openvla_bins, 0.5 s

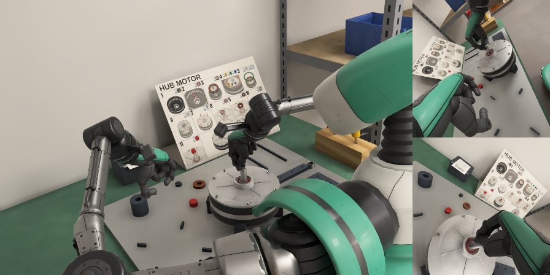R 91 76 1086, 9 88 46, -39 -40 83, 0, tips 15 58 115, 22 45 120, 5 57 123, -10 40 64, -21 39 58. L -107 124 973, 10 88 46, -62 42 -67, 16, tips 17 -25 106, 17 -69 108, 6 -44 74, -10 -40 66, -21 -39 60. Base. Camera 742, -9 -88 -46

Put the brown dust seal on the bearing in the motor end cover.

131 124 126 128 128 128 52 127 127 127 130 129 129 128 128 128 128 128 129 128 128 129 128 128 128 128 128 128 42 128 128 128 128 128 128 128 128 128 128 128 128 128 128 128 128 128 128
